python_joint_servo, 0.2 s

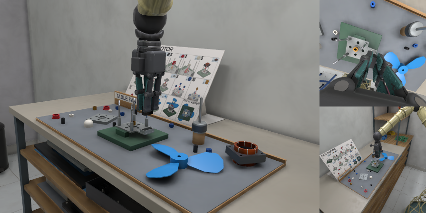R joints 141 33 31 110 -54 -58 57, 699 -218 128, 0 0 -100, -22 -98 0, 13. Torso joints 518. Camera 52 -647 326, 83 50 -26, 52 -85 3
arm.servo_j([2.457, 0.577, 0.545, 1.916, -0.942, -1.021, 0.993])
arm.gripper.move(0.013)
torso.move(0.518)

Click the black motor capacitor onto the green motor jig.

arm.servo_j([2.436, 0.571, 0.529, 1.926, -0.961, -0.981, 1.007])
arm.gripper.move(0.007)
